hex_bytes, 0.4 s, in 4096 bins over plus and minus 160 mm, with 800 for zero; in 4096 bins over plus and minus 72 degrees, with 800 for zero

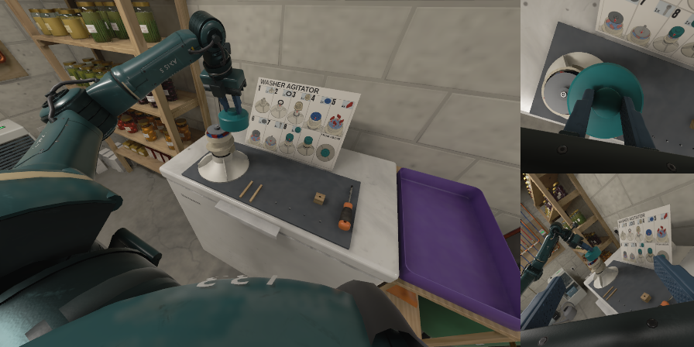R 373 132 140, -52 7 85, 81 36 47, 110. L -87 244 549, 12 94 32, 93 0 -37, 34. Camera 1355, 0 70 72, 100 0 0

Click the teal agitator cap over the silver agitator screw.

8008008008008008000007776007E77F78497FBC69
